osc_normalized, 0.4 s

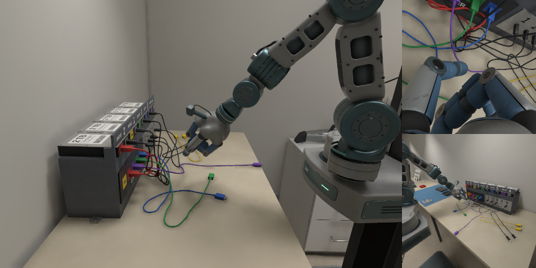R 540 -60 130, 56 -33 -76, -51 -86 0, 12, tips 0 -16 158, -23 0 95, 0 16 157, 16 0 125. Base. Camera 574 665 434, -9 -94 -33, -100 8 3

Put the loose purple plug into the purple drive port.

[-0.139, -0.096, -0.051, 0.005, -0.002, -0.451, 0.84, 0.000, 0.000, 0.000, 0.000, 0.000, 0.000, 0.000, 0.000, 0.000, 0.000, 0.000, 0.000, 0.000, 0.000, 0.000]
